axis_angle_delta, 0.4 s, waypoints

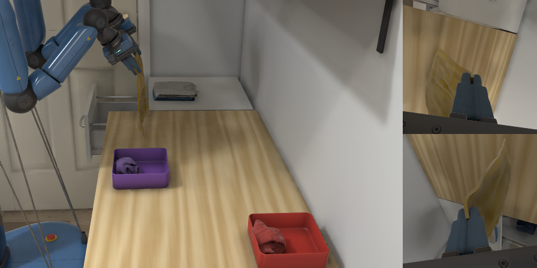R 452 -9 1058, 53 30 -79, -83 2 -55, 4. L 456 188 1059, 54 6 -84, 84 -2 54, 3. Base. Camera 453 -1630 1590, 13 89 -43, 99 -12 3

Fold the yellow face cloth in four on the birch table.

right position: 0.2 -0.1 -0.3; rotation: 0.67 0.34 0.67 1.5; gripper: 0.0
left position: 0.2 0.1 -0.3; rotation: 0.24 0.13 0.96 0.1; gripper: 0.0
base: 0.0 0.0 0.0
